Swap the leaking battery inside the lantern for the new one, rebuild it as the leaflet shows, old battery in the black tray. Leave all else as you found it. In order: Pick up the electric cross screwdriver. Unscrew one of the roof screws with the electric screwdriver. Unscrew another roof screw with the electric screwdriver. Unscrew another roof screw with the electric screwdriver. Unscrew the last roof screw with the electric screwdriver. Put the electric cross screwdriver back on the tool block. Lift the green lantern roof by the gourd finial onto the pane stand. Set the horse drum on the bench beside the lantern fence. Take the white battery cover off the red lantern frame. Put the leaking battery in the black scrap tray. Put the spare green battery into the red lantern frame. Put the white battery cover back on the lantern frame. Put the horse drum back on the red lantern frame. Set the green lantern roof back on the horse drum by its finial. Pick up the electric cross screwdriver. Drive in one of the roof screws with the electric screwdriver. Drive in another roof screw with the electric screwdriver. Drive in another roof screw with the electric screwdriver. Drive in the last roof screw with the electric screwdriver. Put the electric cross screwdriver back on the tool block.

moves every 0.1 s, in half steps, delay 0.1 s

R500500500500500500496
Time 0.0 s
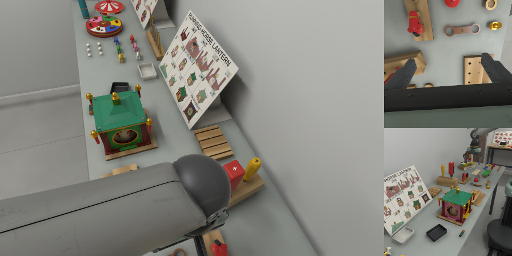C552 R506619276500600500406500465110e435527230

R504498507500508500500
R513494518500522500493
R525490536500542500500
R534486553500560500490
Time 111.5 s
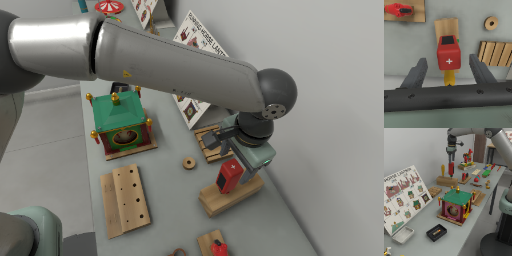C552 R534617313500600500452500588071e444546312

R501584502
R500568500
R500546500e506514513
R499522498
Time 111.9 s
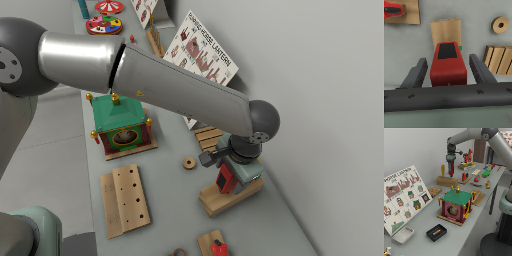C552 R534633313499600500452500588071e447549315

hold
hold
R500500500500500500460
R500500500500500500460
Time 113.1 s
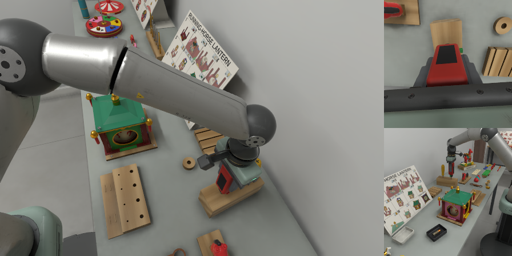C552 R534635313500600500452500588042e447550316

hold
R500478500
R500452500
R500420500
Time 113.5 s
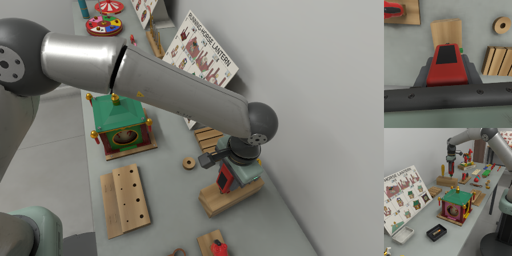C552 R534632313500600500452500588042e447550316

R498394501
R490378506
R473382512500502500500
R441406526500504500500
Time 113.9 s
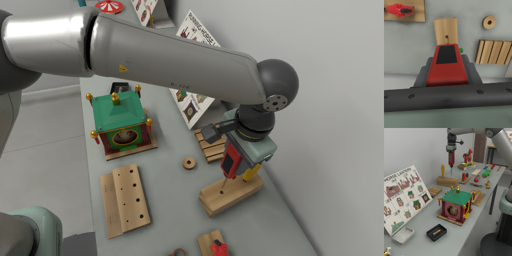C552 R532609314500600500453500588042e443545312

R413434539500504500500
R394468548500506500500
R388494553500506500500
R383504554501506502500
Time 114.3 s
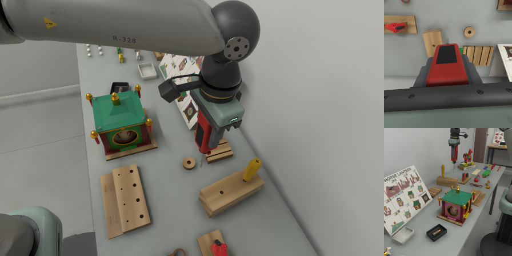C552 R513598323501600500456500590042e426535308

R382506555501506502500
R382506552500506503500
R382508552498506501500
R385514553500506500500
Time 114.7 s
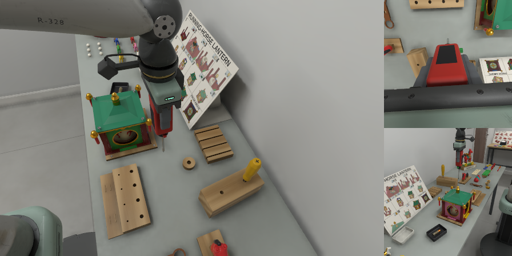C552 R487599335500600500461500592042e409527295

R389524552501506502500
R404550544
R425578535501504502500
R453596522
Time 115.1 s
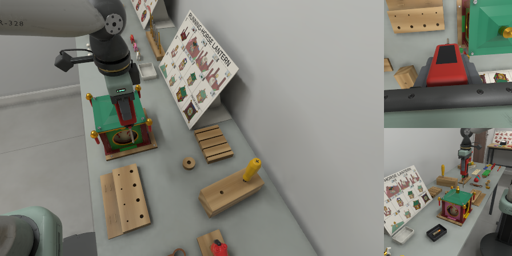C552 R464608345500600500464500593042e404525283

R479598510
R495576504
R500550500
R500524497
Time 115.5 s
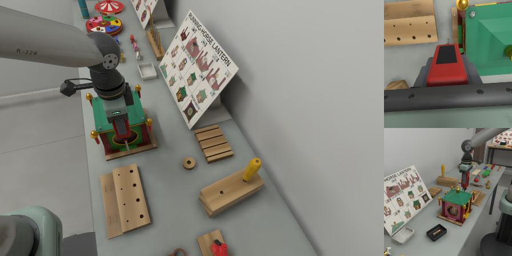C552 R460627347500600500465500594042e403526290

hold
hold
hold
hold
R496498511
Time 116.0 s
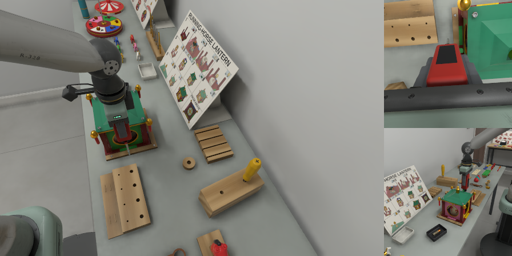C552 R460629347500600500465500594042e403526292

R492498522
R492498525
R494498518
R495498512
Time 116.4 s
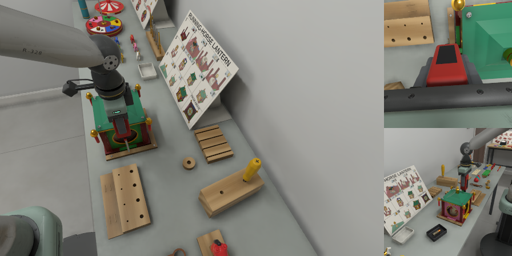C552 R459629351500600500465500594042e403527294

R498498504
hold
hold
R504492492
R506484485
